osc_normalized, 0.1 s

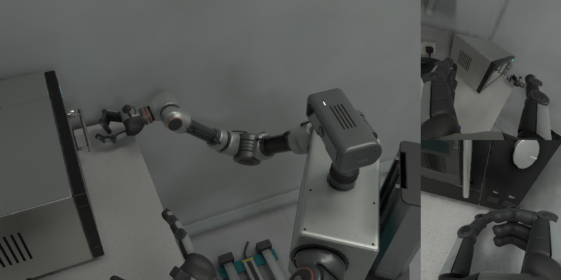R 787 -162 968, 79 58 -22, 62 -71 34, 0, tips 0 0 145, 23 11 108, 0 11 108, -23 11 108. L 408 362 1278, 93 -37 -7, -32 -88 35, 126, tips 0 76 145, 23 -74 147, 0 -74 147, -23 -74 147. Base. Camera 184 777 2049, 17 -67 -72, -97 -25 1

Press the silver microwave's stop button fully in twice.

[0.060, 0.041, -0.017, 0.000, 0.000, 0.000, 1.00, 0.000, 0.000, 0.000, 0.000, 0.000, 0.000, 0.000, 0.000, 0.000, 0.000, 0.000, 0.000, 0.000, 0.000, 0.000, 0.000, 0.000, 0.000, -1.00, 0.000, 0.000, 0.000, 0.000, 0.000, 0.000, 0.000, 0.000, 0.000, 0.000, 0.000, 0.000, 0.000, 0.000, 0.000]
